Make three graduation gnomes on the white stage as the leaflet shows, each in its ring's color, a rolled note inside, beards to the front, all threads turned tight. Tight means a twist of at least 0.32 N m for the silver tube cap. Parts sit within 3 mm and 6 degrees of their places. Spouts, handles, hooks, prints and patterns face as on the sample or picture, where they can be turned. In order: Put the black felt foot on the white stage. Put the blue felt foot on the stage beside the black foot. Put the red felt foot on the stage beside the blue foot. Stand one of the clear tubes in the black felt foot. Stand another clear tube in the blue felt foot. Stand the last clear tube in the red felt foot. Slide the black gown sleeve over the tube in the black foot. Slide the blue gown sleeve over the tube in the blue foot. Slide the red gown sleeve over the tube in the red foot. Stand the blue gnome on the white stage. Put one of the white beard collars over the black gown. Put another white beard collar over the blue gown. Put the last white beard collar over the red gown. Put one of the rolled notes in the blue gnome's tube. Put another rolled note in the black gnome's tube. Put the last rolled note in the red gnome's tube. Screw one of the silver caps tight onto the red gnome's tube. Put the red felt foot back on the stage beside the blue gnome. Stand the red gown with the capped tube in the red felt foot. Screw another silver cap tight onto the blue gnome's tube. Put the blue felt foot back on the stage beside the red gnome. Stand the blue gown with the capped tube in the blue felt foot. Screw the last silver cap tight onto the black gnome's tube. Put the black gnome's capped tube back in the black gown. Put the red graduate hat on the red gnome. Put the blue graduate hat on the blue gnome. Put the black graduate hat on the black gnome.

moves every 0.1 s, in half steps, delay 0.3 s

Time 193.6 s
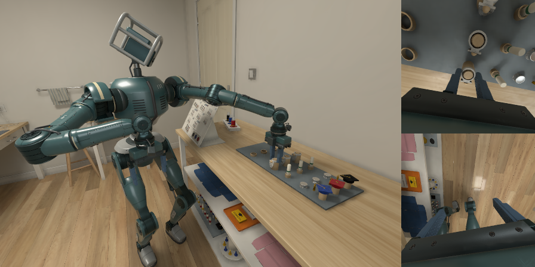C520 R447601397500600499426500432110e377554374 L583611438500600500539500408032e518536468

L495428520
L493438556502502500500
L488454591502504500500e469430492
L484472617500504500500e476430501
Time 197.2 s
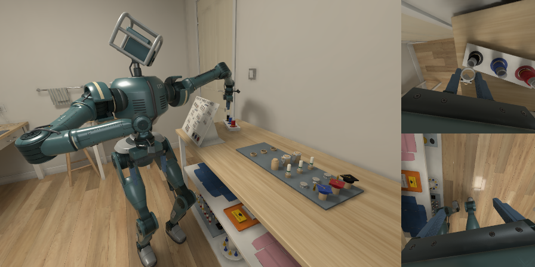C520 R447601397500600499426500432110e377554374 L557590635498596529507529405032e535511554

hold
hold
hold
L508504503
L513508506
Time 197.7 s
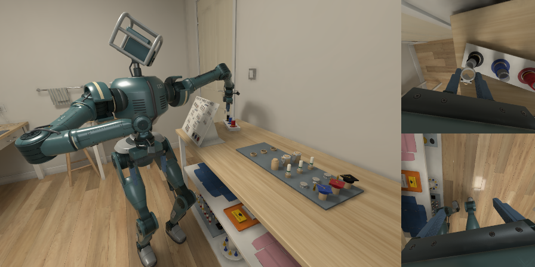C520 R447601397500600499426500432110e377554374 L557593635498595530507530405032e535512554

L513510506
L510510503500502500500
L504512503
L500512502
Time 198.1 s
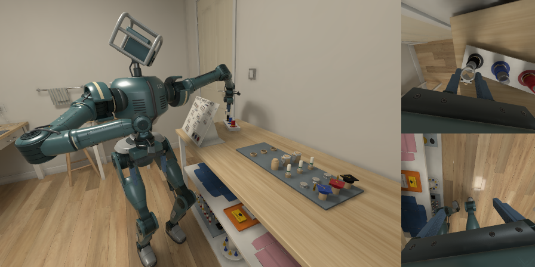C520 R447601397500600499426500432110e377554374 L559594636498595530507530405032e535514555

L500512502
L500512502
L500512502
L500510500
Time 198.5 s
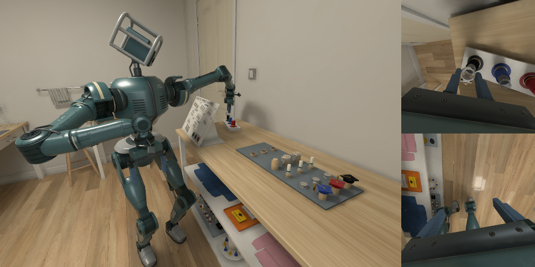C520 R447601397500600499426500432110e377554374 L560597636498595530506530405032e535515556

L501510496
L501512492
L501516494
L500518498498500500500
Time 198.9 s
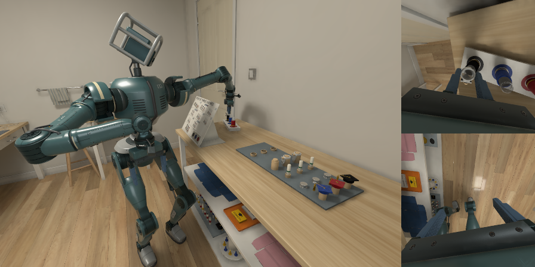C520 R447601397500600499426500432110e377554374 L560599637498595530506530405032e535517557

L500516502484500498500
L501510504468500498500
L499506506460500497500
L499506504460500497500
